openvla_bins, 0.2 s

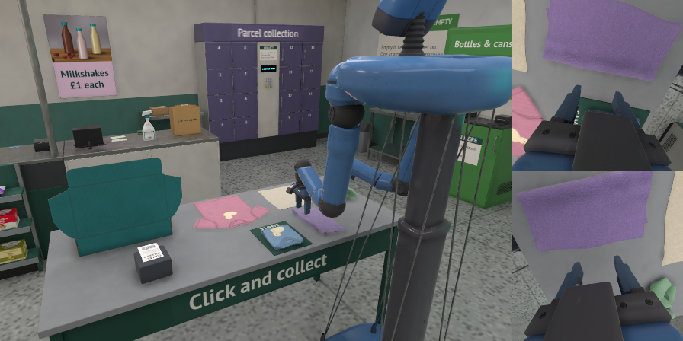R 394 154 1734, -9 93 34, -46 -35 81, 60. L 229 186 1652, 6 91 42, 46 35 -81, 60. Base. Camera 830, -1 -94 -34

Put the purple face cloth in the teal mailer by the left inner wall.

125 135 128 128 131 127 162 132 133 133 126 130 130 165 128 128 128
